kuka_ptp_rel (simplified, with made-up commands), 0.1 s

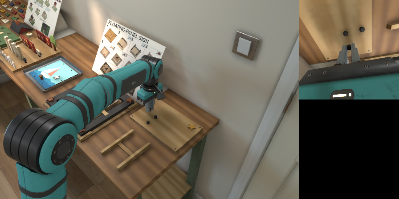R joints 50 12 97 0 71 -71, 509 -538 852, 0 0 -100, -35 94 0, 13. Base. Camera -246 -197 1642, 68 -31 -67, -41 -91 0

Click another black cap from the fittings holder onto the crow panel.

PTP_REL {A1 -1.60, A2 -0.20, A3 -0.46, A4 -0.01, A5 0.66, A6 1.60}
GRIP(0.0)
